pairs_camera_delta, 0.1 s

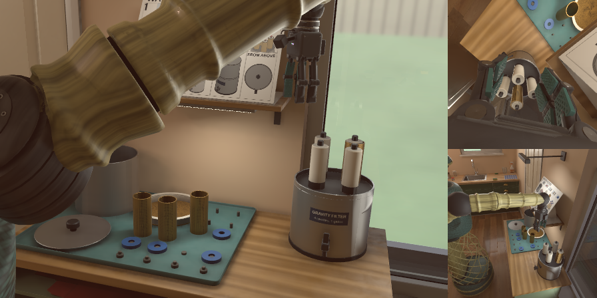R 183 -135 1130, -4 95 30, -26 -30 92, 60. Base. Camera 631, 3 -95 -30

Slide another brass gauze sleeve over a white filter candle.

position x=-51 y=+5 z=-18 rotation rx=-0.6 ry=-1.2 rz=+0.5 grip=+3 | base forward=+0 left=+0 turn_left=+0.0
